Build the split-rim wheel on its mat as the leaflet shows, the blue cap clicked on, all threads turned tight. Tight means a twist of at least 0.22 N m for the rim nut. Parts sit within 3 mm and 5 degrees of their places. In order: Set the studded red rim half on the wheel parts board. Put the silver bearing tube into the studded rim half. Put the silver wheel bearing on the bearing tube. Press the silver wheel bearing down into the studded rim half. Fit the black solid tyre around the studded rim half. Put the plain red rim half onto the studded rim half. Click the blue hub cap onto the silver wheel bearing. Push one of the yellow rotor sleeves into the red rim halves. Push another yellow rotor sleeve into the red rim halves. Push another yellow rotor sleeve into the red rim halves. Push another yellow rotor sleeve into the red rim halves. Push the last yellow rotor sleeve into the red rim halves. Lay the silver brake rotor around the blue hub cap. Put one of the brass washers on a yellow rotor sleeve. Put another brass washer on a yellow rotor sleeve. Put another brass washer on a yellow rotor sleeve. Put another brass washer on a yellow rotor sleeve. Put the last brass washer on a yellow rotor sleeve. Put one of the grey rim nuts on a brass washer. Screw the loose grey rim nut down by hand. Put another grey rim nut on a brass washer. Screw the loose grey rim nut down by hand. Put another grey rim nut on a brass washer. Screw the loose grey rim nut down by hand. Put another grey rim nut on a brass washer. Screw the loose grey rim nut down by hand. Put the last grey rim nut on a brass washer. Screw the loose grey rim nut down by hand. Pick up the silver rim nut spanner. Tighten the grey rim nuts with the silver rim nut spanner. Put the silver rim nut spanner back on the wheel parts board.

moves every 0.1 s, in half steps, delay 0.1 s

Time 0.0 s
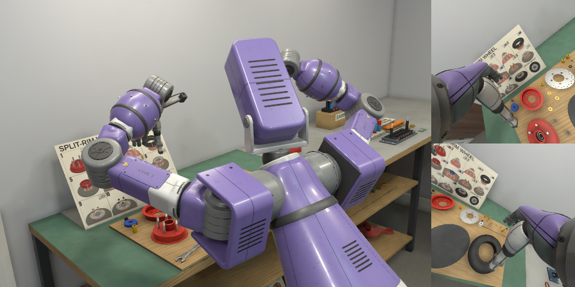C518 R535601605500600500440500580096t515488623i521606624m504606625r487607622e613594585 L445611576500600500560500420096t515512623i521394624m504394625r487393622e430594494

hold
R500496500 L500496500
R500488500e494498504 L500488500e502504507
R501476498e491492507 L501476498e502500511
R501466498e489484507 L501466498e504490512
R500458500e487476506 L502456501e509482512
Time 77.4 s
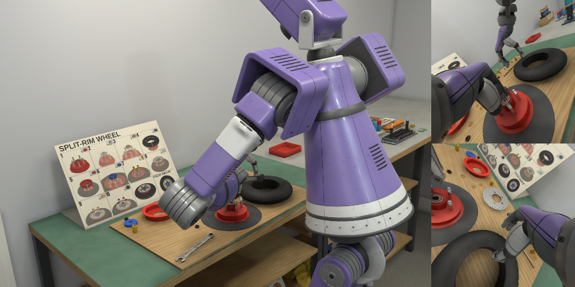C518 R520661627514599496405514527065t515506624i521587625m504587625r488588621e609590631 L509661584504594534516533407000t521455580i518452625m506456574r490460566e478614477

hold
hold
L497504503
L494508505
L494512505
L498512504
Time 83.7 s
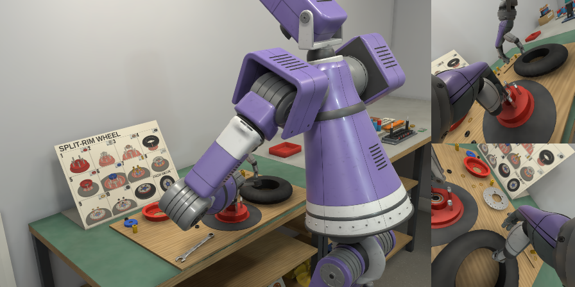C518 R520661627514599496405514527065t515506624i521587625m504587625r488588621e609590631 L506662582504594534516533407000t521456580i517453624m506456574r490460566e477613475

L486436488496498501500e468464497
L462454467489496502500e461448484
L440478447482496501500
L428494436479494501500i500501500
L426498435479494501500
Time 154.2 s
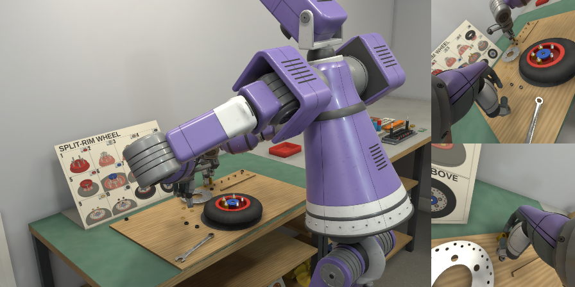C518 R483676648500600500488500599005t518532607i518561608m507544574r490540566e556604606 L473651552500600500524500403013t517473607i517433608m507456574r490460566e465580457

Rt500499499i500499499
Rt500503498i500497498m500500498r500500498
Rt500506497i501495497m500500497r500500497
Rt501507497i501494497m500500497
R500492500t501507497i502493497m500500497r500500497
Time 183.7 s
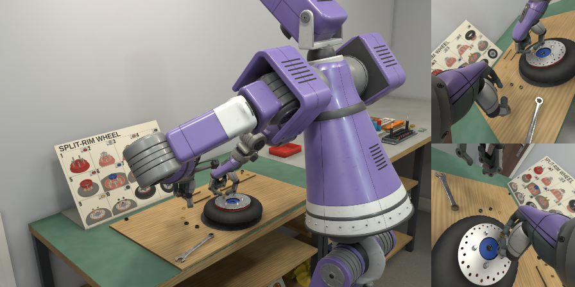C518 R499663589500600500400500502003t517533607i518558609m506545564r490542557e589601625 L473651552500600500524500403013t517473607i517433608m507456574r490460566e465580457

R500510500
R501510501
R500510500
R500506500
hold
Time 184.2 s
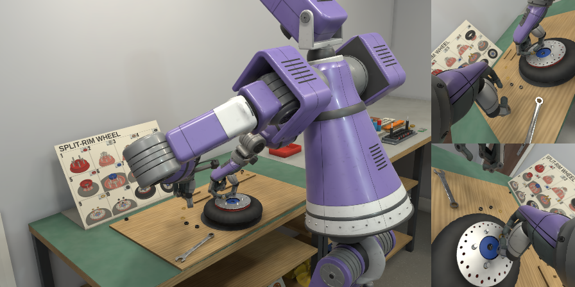C518 R499665589500600500400500502003t517533607i518558609m506545564r490542557e589602624 L473651552500600500524500403013t517473607i517433608m507456574r490460566e465580457

hold
Rt500502499i500497499
Rt500499500i500499500
Ri500501500
Rt500498500i500502500
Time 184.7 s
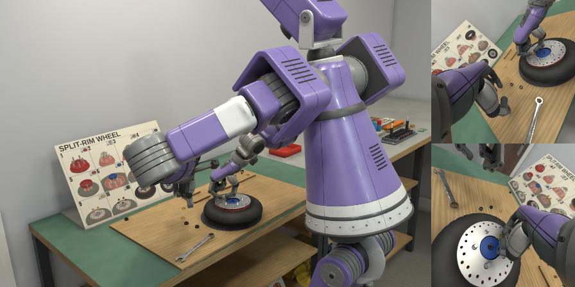C518 R499665589500600500400500502004t517532607i518557609m506545564r490542557e589602624 L473651552500600500524500403013t517473607i517433608m507456574r490460566e465580457

Rt500497500i500505500m500500501r500500501
Rt500493500i499510499m500499505r500499504
Rt500495500i499508499m500499507r500499505
Rt500498499m500499507r500499505
Rm500500505r500499505
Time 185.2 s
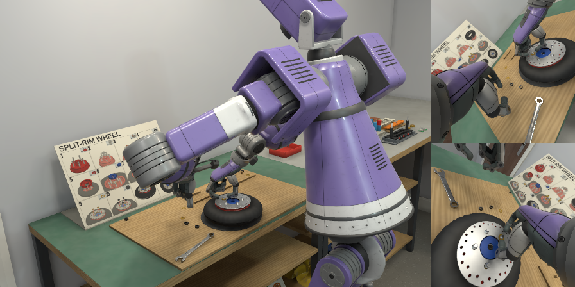C518 R499665589500600500400500502014t517526607i517567608m506543571r490541562e589602624 L473651552500600500524500403013t517473607i517433608m507456574r490460566e465580457

Rm500500503
R500492500m500500502
R499476501
R480474508500506500500
R454490518500516500500e462496494
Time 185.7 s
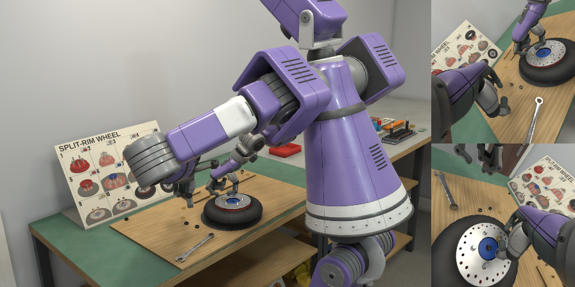C518 R498662590500600500400500503014t517527606i517568608m506543574r490540566e588601625 L473651552500600500524500403013t517473607i517433608m507456574r490460566e465580457

R431508526500522500500
R417520531500526500500
R414528533500528500500
R412530535500528500500
R417528531501526501500
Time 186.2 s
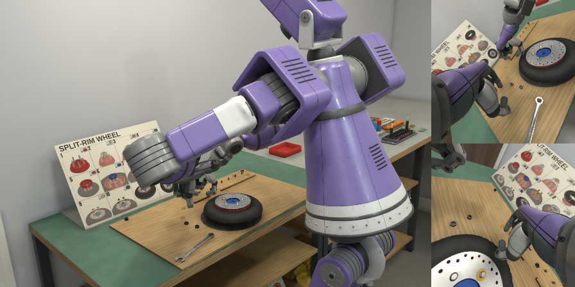C518 R477667598501600499403501526014t517527606i517568608m506543574r490540566e570604617 L473651552500600500524500403013t517473607i517433608m507456574r490460566e465580457

R422528528501526501500
R444530522501520501500e444502460
R467532514501512501500
R486526508
hold
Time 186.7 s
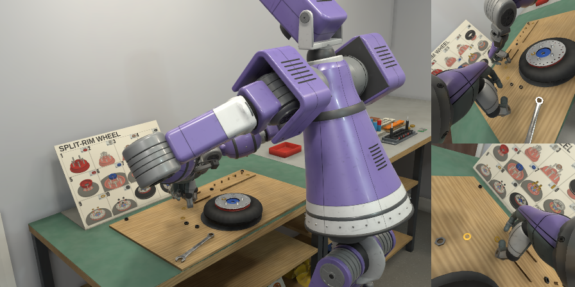C518 R464674603500600499408501540014t517527606i517568608m506543574r490540566e558605607 L473651552500600500524500403013t517473607i517433608m507456574r490460566e465580457

R500504500
hold
hold
R500512500
R500522500
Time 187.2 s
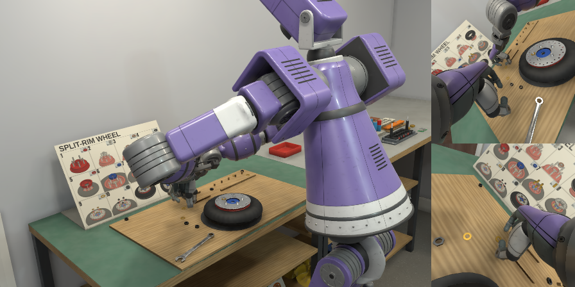C518 R464676603500600500408500540014t517527606i517568608m506543574r490540566e558606607 L473651552500600500524500403013t517473607i517433608m507456574r490460566e465580457

R500526500
R500522500
R500514500
hold
hold
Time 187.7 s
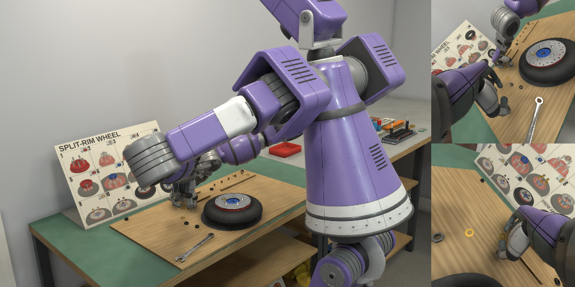C518 R464680603500600500408500540013t517527606i517567608m506543574r490540566e557607604 L473651552500600500524500403013t517473607i517433608m507456574r490460566e465580457

Rt500503500i500497500
Rt500505500i500495500
hold
Ri501495500
Ri501495500
Rt500501500i501495500
Rt500502500i500495500
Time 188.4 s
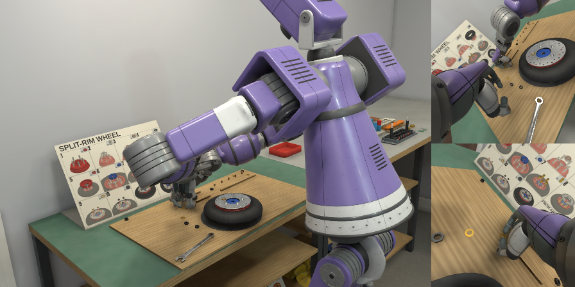C518 R464680603500600500408500540005t517532606i518560608m506543574r490540566e557607604 L473651552500600500524500403013t517473607i517433608m507456574r490460566e465580457

Rt500503500i500495500
Rt500499500i500499500
Rt501502498i501497498m500500499r500500499
Rt501504498i501497497m500500497r500500497
R500490500i501496498
R501476499t500504498m500500497r500500497
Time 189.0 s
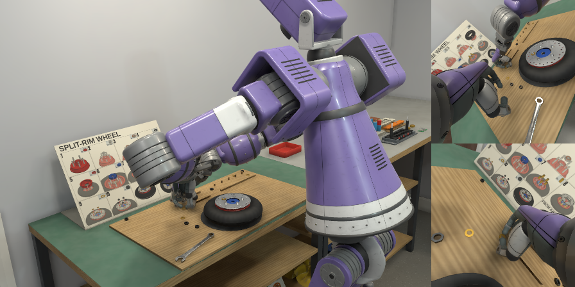C518 R464680603500600500408500540003t518533606i519558608m506543572r490540564e557607605 L473651552500600500524500403013t517473607i517433608m507456574r490460566e465580457

R509458498500498500500m500500497r500500497
R523448495500494500500m500500497
R551450491500486500500m500500497r500500497
R578456485500480500500e574484562
R598464480499476499500m500500497r500501498
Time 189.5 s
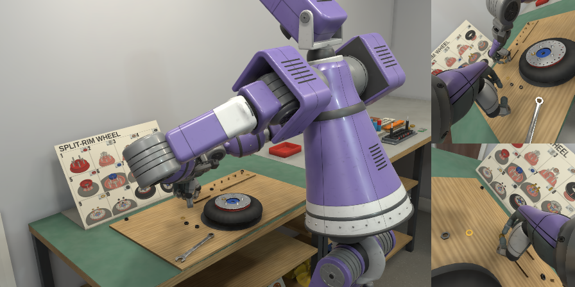C518 R472669601500600500406500533002t518533606i519558609m506543568r490540560e569604616 L473651552500600500524500403013t517473607i517433608m507456574r490460566e465580457

R604470477499474499500
R609474476499472499500
R606474476499472499500m500501499r500501499
R594478478499476499500
R583486481499478499500e566472524
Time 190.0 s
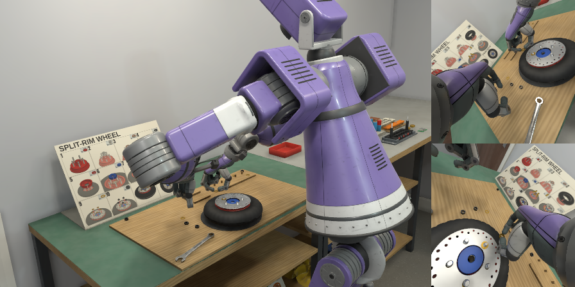C518 R498660595499600500401499511003t518533606i519558609m506544565r490542558e592600626 L473651552500600500524500403013t517473607i517433608m507456574r490460566e465580457

R554504488499486499500
R526520495499492499500
R509520498
hold
hold
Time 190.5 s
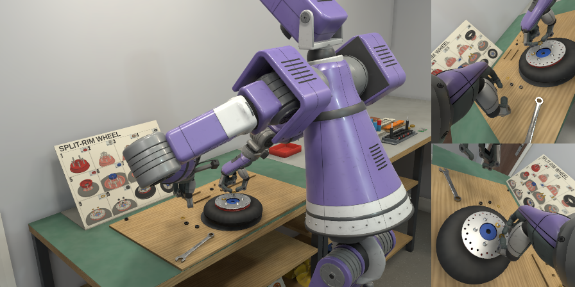C518 R508662593500600500400500501003t518533606i519558609m506544565r490542557e598598628 L473651552500600500524500403013t517473607i517433608m507456574r490460566e465580457

hold
R499506501
R497512503
R499516501
R500514500
R500508500
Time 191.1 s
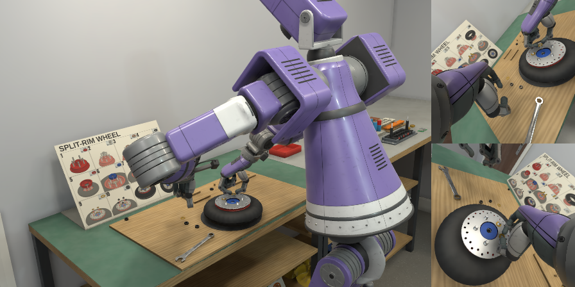C518 R508665593500600500400500501003t518533606i519558609m506544565r490542557e598599627 L473651552500600500524500403013t517473607i517433608m507456574r490460566e465580457

hold
hold
Rt500502499
Rt500501499i500499499
Rt500499500i500501500
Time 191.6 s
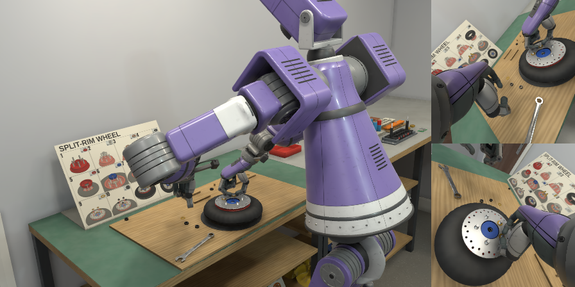C518 R508665593500600500400500501003t518533607i519558609m506544565r490542557e598599627 L473651552500600500524500403013t517473607i517433608m507456574r490460566e465580457

Rt500498500i500502500
Rt500497500i500502500
Rt500494500i499507499m500499504r500499503
Ri499508499m500500506r500499505
Rm500500506r500499506
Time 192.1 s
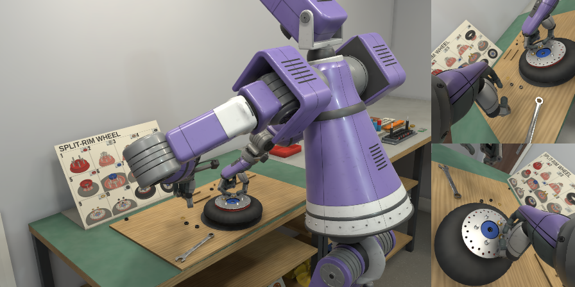C518 R508665593500600500400500501011t518528606i518565608m506544568r490541560e598599627 L473651552500600500524500403013t517473607i517433608m507456574r490460566e465580457

Rm500500505r500499505
Ri499500500m500499504
R500498500r500500502
R497484500
R490468498r500500501
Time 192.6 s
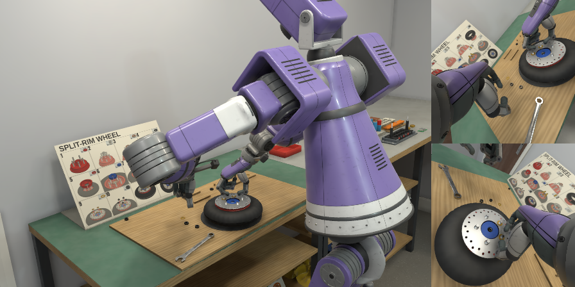C518 R508664593500600500400500501013t518527606i517567608m506543574r490541565e598599627 L473651552500600500524500403013t517473607i517433608m507456574r490460566e465580457

R463472493
R434486485
R412498481
R403502478
R402504479e406504469
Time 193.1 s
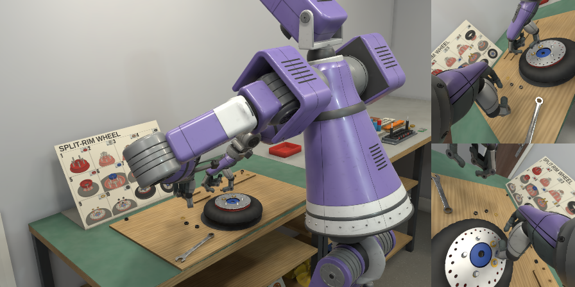C518 R491661590500600499400500501013t518527606i517567608m506543574r490540566e581600624 L473651552500600500524500403013t517473607i517433608m507456574r490460566e465580457

R402506479e407500464
R406516481e414502454
R412526481e421506447
R431544485
R458556490
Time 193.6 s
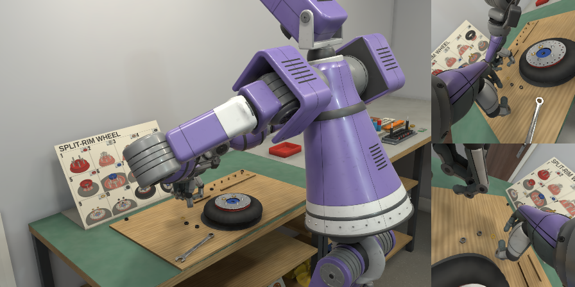C518 R467666585501600499400501501013t518527606i517567608m506543574r490540566e559601612 L473651552500600500524500403013t517473607i517433608m507456574r490460566e465580457

R480552496
R494540500
R500522500
hold
hold
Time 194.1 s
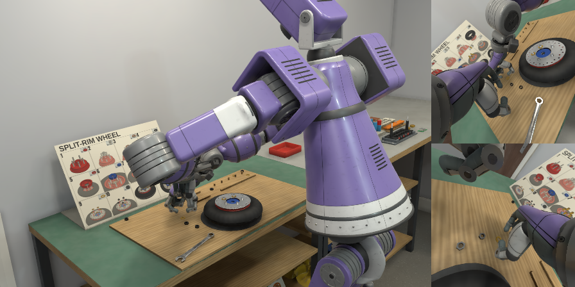C518 R464675584500600500400500501013t518527606i517567608m506543574r490540566e557604607 L473651552500600500524500403013t517473607i517433608m507456574r490460566e465580457

hold
R501512501
R500524500
R500526500
R500522500
R500512500
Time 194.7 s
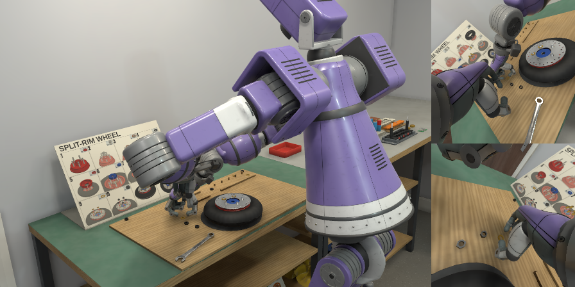C518 R464679584500600500400500501013t518527606i517567608m506543574r490540566e556606604 L473651552500600500524500403013t517473607i517433608m507456574r490460566e465580457

hold
R500500500
hold
Rt500503500i501497500
Rt500505500i501495500
hold
Ri500495500
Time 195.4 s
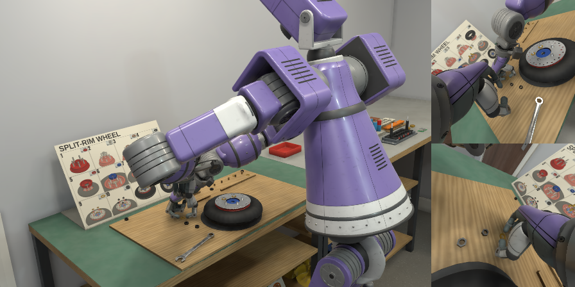C518 R464680584500600500400500501007t518530606i518563608m506543574r490540566e556606604 L473651552500600500524500403013t517473607i517433608m507456574r490460566e465580457

Rt500502500i500495500
Ri500495500
Rt500502500i501495500
Rt500503500i501495500
Rt500500499i500499499
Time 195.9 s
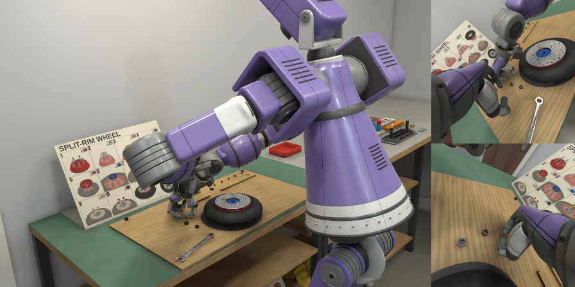C518 R464680584500600500400500501003t518532607i519557609m507543574r490540566e556606604 L473651552500600500524500403013t517473607i517433608m507456574r490460566e465580457

Rt500503498i500497498m500501498r500500498
R500500500t500504497i500497497m500500497r500500497
R500490500t500505498i501496498m500500497
R500478500m500500497r500500497
R504464499m500500497r500500497
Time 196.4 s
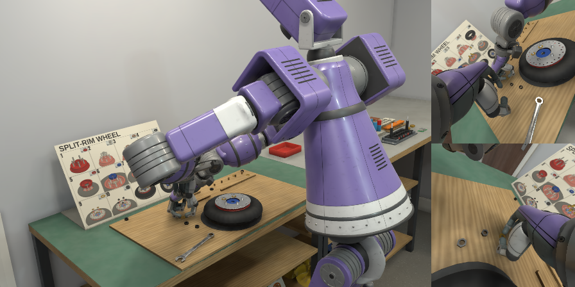C518 R464678584500600500400500501003t518533607i518558608m507543571r490540563e557606605 L473651552500600500524500403013t517473607i517433608m507456574r490460566e465580457

R513456499m500500497e512482530
R537452496500496500500m500500497r500500497
R561454493500490500500
R580460489500488500500m500500497r500501498
R591466487499488499500
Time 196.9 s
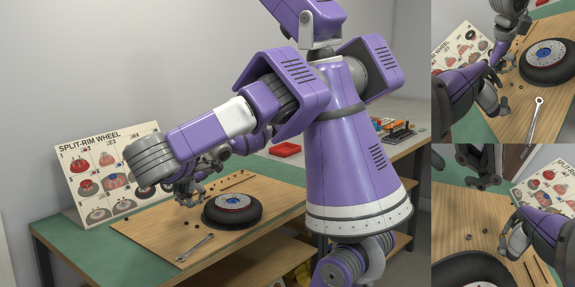C518 R476666583499600500400499496003t518533607i519558608m507544566r490541559e567602616 L473651552500600500524500403013t517473607i517433608m507456574r490460566e465580457

R595470485499488499500
R594470487500486497500m500501499r500501499
R584478488500488497500e561482531
R570488490499490499500e551484523
R544506495499494499500
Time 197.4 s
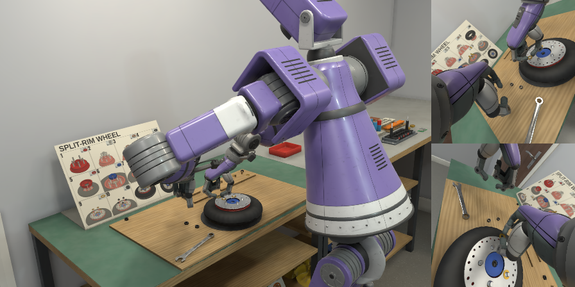C518 R498659580500600500401500486003t518533607i519558608m507544564r490542557e584599625 L473651552500600500524500403013t517473607i517433608m507456574r490460566e465580457

R521522497
R504518499
hold
hold
hold
R499506501
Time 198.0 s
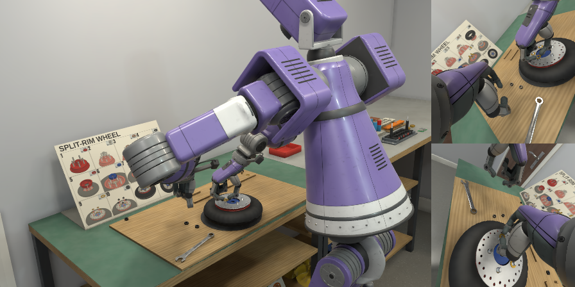C518 R501662579500600500401500485003t518533607i519558608m507544564r490542557e586600625 L473651552500600500524500403013t517473607i517433608m507456574r490460566e465580457

R499510501
R500514500
R500514500
hold
hold
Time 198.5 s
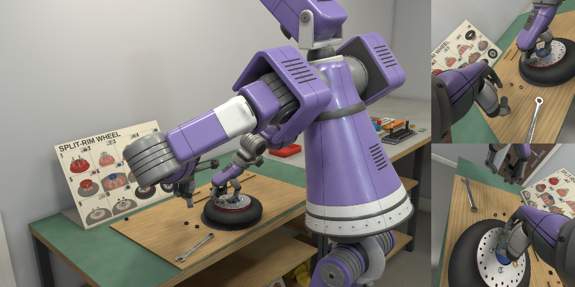C518 R501665579500600500401500485003t518533607i519558608m507544564r490542557e586602624 L473651552500600500524500403013t517473607i517433608m507456574r490460566e465580457

hold
Rt500502499i500497499
Rt499500500i500499500
Rt500499500i500501500
Rt500498500i500502500
Rt500497500i500503500
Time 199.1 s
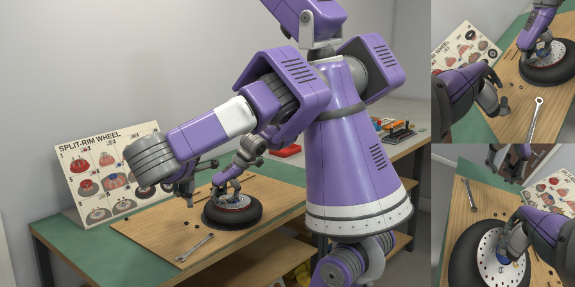C518 R501665579500600500401500485004t517533607i518558608m507544564r490542557e586602624 L473651552500600500524500403013t517473607i517433608m507456574r490460566e465580457

Rt500493500i499508500m500499504r500499503
Rt500495500i499507499m500500506r500499505
Rm500500506r500498506
Rm500500506r500499505
Rt500501500r500500504
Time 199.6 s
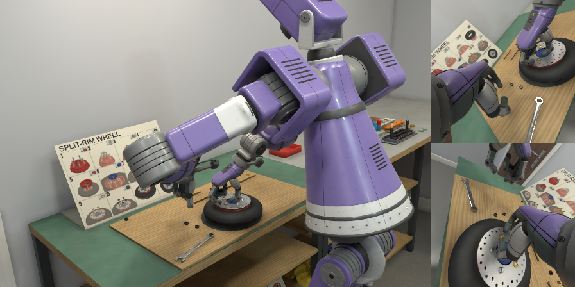C518 R501665579500600500401500485014t517526607i517566608m507544570r490540563e586602624 L473651552500600500524500403013t517473607i517433608m507456574r490460566e465580457

R500490500r500500502
R500470503500502500500m500500501r500500501
R504466516500510500500
R509482533500522500500
R514498547500532500500
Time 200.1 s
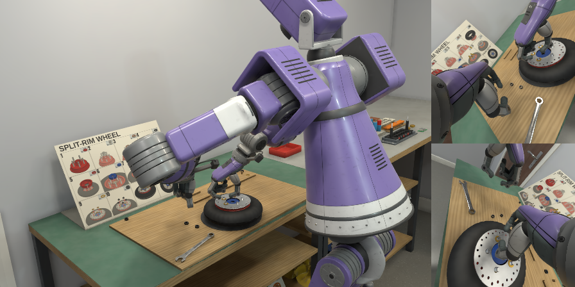C518 R501660582500600500401500490013t517527607i517567608m507544574r490540566e589600625 L473651552500600500524500403013t517473607i517433608m507456574r490460566e465580457

R513504553500536500500
R516506556500538500500
R515508554500538500500e525504501
R516508556500540500500
R513506556501538501500
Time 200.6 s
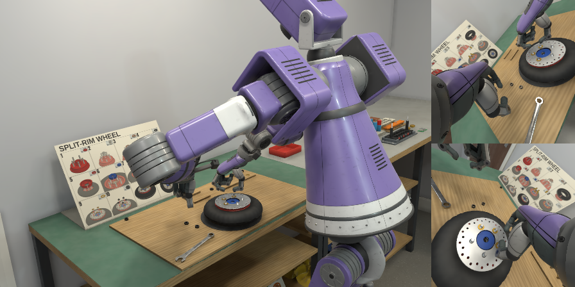C518 R505661596500600499403500523013t517527607i517567608m507544574r490540566e596602625 L473651552500600500524500403013t517473607i517433608m507456574r490460566e465580457

R515506554503538500500
R515508554501538499500
R516508556500538500500
R515508554500538500500
R515506554500538500500e504500499
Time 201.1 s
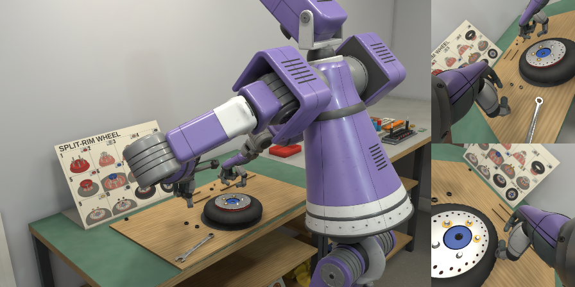C518 R509663610500600500417500555013t517527607i517567608m507544574r490540566e601604624 L473651552500600500524500403013t517473607i517433608m507456574r490460566e465580457

R515506554500538500500
R515506557501538499500
R515508554501538499500
R513506553501538501500
R515508554500538500500
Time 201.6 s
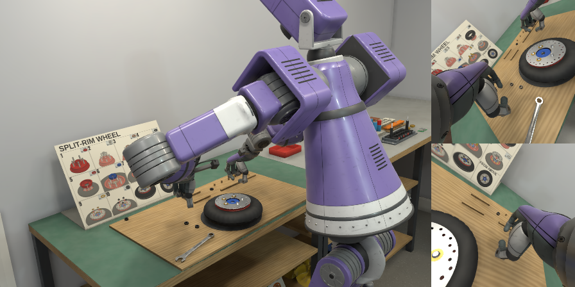C518 R513665625500600500441500581013t517527607i517567608m507544574r490540566e601605623 L473651552500600500524500403013t517473607i517433608m507456574r490460566e465580457

R515508554501538499500
R515506554501538499500
R515506554500538500500e489500500
R515506557500538500500e487498501
R513506556501538501500e484500501
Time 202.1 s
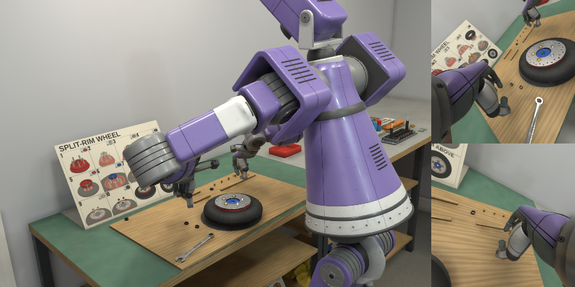C518 R517667640500600499473501596013t517527607i517567608m507544574r490540566e599605623 L473651552500600500524500403013t517473607i517433608m507456574r490460566e465580457

R515508554500538500500
R515506554501538499500
R515506554501538499500
R515506554500538500500
R515506554500536500500
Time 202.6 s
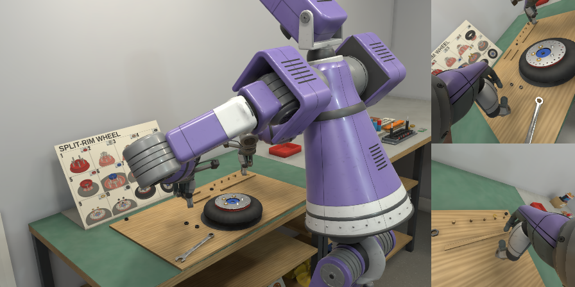C518 R521669654500600499508501600013t517527607i517567608m507544574r490540566e593606622 L473651552500600500524500403013t517473607i517433608m507456574r490460566e465580457

R515506554503536500500
R515506554501538499500
R513508553500538500500
R512506551500534500500
R510512540501528499500
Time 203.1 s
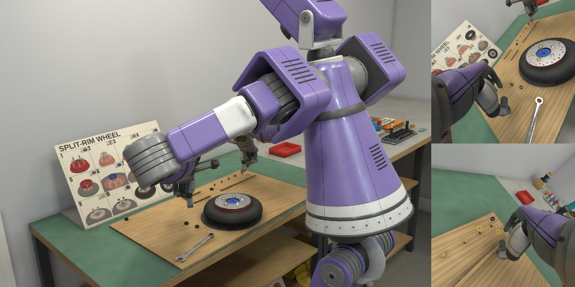C518 R525671669500600499541501591013t517527607i517567608m507544574r490540566e584605621 L473651552500600500524500403013t517473607i517433608m507456574r490460566e465580457

R507524526503518500500
R505526512501508501500
hold
hold
R500500500
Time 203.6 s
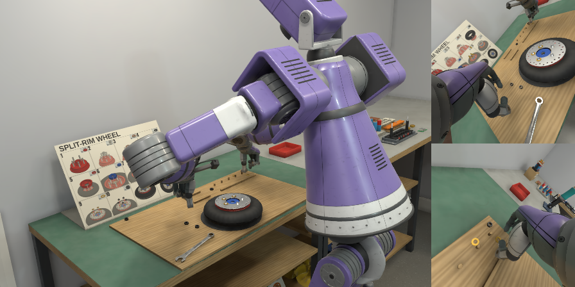C518 R526675674499600500551501586013t517527607i517567608m507544574r490540566e579606619 L473651552500600500524500403013t517473607i517433608m507456574r490460566e465580457

hold
R500506500
R500518500
R500526500
R499526499
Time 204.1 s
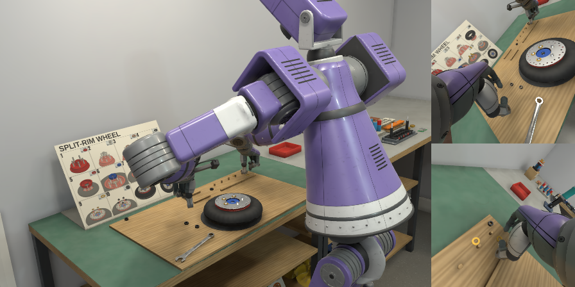C518 R527678674500600500551500586013t517527607i517567608m507544574r490540566e578606618 L473651552500600500524500403013t517473607i517433608m507456574r490460566e465580457

R499516499
R500506500
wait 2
R500500500t500503500i500497500
Rt500505500i500495500
hold
